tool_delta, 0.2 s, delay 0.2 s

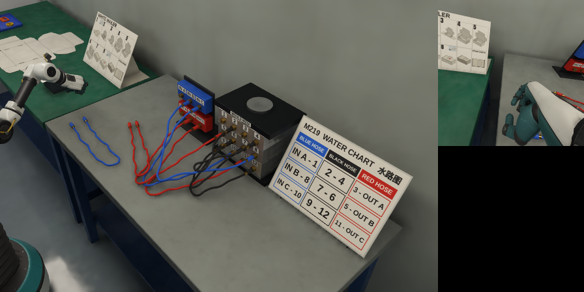R -652 1051 1676, -16 91 38, 93 0 37, 9, tips 17 30 106, 18 65 108, 6 43 74, -10 40 66, -21 39 60. Base. Camera 2010, 1 64 77, 100 -1 0

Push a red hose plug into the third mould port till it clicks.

R500500500500500500499t500501500i500500500m499500500r500500499l500500499 B484442510
